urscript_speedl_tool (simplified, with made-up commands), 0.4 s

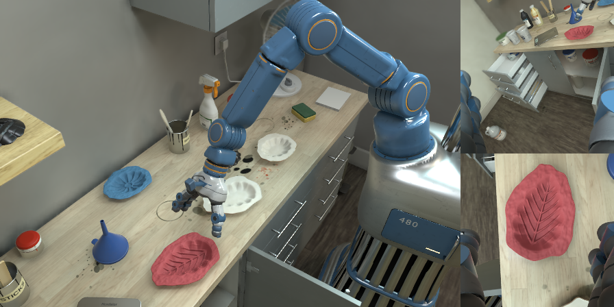R -69 775 640, -32 83 -47, -73 10 68, 109, tips 0 -66 117, 15 65 119, -15 65 119. L 521 581 440, -97 23 -7, 3 42 91, 115, tips 0 72 116, 15 -71 117, -15 -71 117. Camera 912, 1 66 75, 100 -1 0

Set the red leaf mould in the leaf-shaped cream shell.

right: speedl(in_tool([0.033, -0.047, 0.160, -0.47, -0.32, 0.23]), a=5)
right: rq_move(2)
right: set_thumb([0.000, 0.000, 0.000])
right: set_index([0.000, 0.000, 0.000])
right: set_middle([0.000, 0.000, 0.000])
left: speedl(in_tool([0.000, 0.000, 0.000, 0.00, 0.00, 0.00]), a=5)
left: rq_move(0)
left: set_thumb([0.000, 0.000, 0.000])
left: set_index([0.000, 0.000, 0.000])
left: set_middle([0.000, 0.000, 0.000])
